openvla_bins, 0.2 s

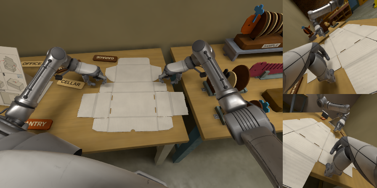R 140 -61 769, -21 58 79, -98 -13 -17, 22, tips 15 24 123, 17 77 124, 7 47 80, -11 43 71. L -230 -53 764, 21 57 80, -98 17 14, 22, tips 15 -24 123, 17 -77 124, 7 -47 80, -11 -43 72. Base. Head 22 54. Camera 626, 0 -59 -81

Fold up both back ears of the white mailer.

128 134 136 128 128 128 42 128 129 128 128 127 128 128 128 128 128 128 128 129 134 136 128 128 128 42 128 127 128 128 129 128 128 128 128 128 128 128 128 128 128 128 128
